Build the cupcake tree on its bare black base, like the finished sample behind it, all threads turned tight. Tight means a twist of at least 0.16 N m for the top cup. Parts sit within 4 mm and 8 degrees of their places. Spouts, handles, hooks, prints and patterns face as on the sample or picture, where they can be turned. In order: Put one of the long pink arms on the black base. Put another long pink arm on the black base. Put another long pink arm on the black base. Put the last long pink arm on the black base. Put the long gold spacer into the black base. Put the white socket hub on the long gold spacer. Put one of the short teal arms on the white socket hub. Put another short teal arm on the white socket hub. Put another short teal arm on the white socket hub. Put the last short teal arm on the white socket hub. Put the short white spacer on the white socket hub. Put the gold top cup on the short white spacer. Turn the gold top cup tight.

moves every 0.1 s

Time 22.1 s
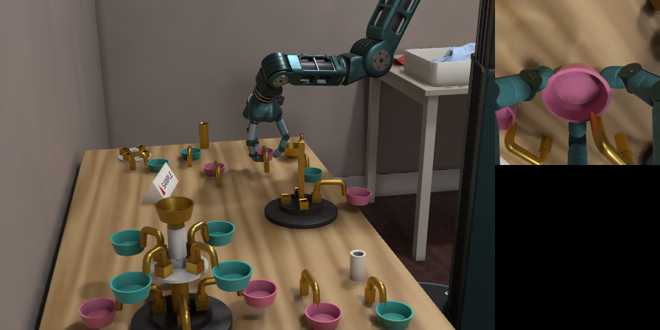C520 R510637650500600501548501412048t500467651i527516651m472516652e579578659

R526485449
R528489447499501499500
R527494451499500499500
R524498458499499500500
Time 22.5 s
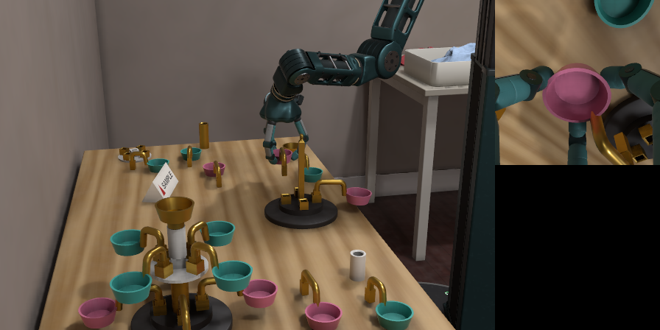C520 R521631626500600501546501411048t500467651i527516651m472516652e582577650

R518502469499498501500
R513505480499498500500
R507505490499498500500
hold
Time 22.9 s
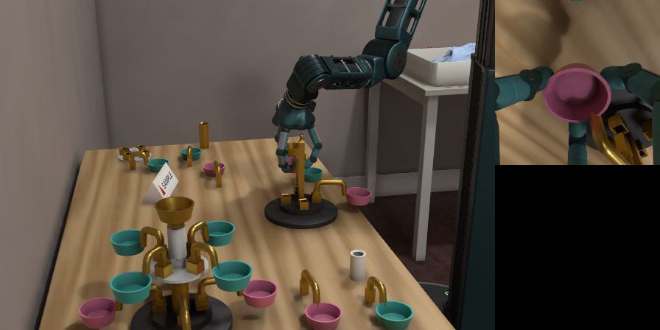C520 R527632617499600500548501412048t500467651i527516651m472516652e584576646

hold
hold
R500501501499500499500
R500502501
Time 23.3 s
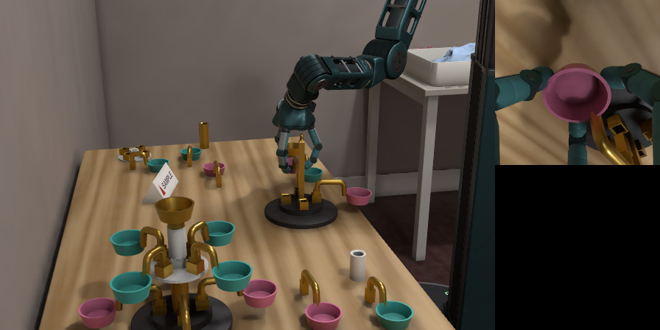C520 R527633616499600499549500413048t500467651i527516651m472516652e584576646

R500503501
R499503501
R499503500
R500503500
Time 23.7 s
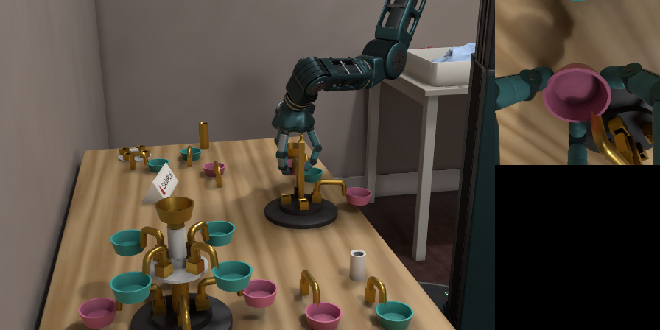C520 R527634617500600499549499413048t500467651i527516651m472516652e584576647

R500504500
R501505500
R500506500
R500508500
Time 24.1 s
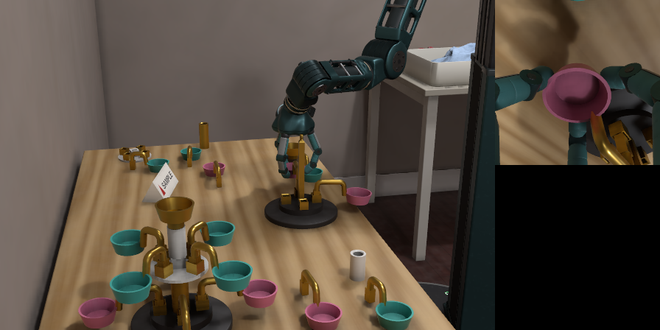C520 R527636616500600499549499413048t500467651i527516651m472516651e584576647

R500508501
R500508501
R500507501t500513496i485491495m516490494
R500506501
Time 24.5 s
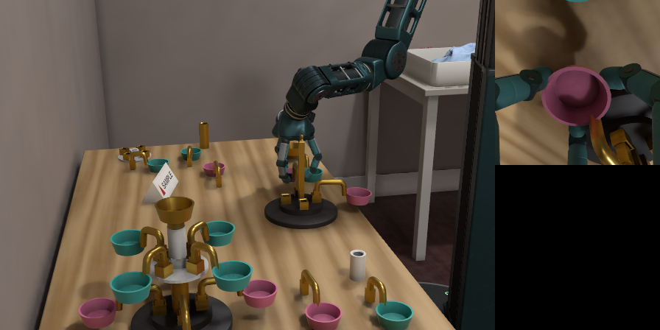C520 R527639616500600499549499413047t500467652i527515651m473516651e584576647

hold
R500501501500501500500
hold
hold
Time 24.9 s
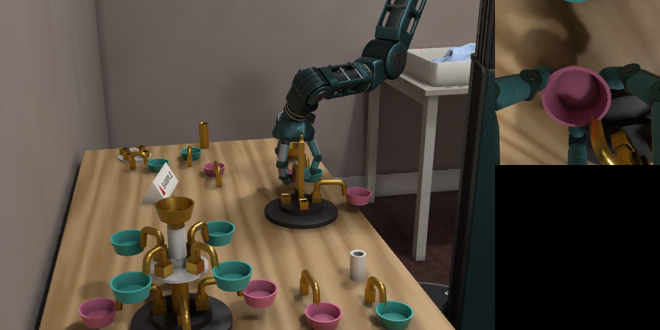C520 R527640616500600498548498412047t500467651i527515651m473516651e584576647

Rt500514495m515490494
Rm515490494
Rm515490494
Ri486491494m515489494
Ri486491494m515489494
R499499500i486491494m515489494
R499498500i486491494m515489494
R499494500i486491494m515489494
R500490500i486491494m515489494
